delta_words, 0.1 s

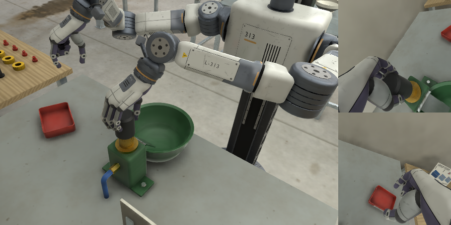R -284 434 725, 0 100 0, -90 0 -44, 35, tips 15 12 125, 15 81 125, 6 43 74, -10 41 66, -21 39 60. L -99 483 527, 0 100 0, 90 0 43, 46, tips 13 -16 124, 22 -76 126, 2 -77 126, -13 -69 121, -28 -71 110. Base. Camera 1508, 3 65 76, 100 -5 0

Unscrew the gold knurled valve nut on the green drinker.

R right 0 open 1t501500500i500500500m500500500r500500500l500500500 L right 4 up 31 near 3 tipaway 0 close 15t504461488i498523494m503516495r500505499l500500500
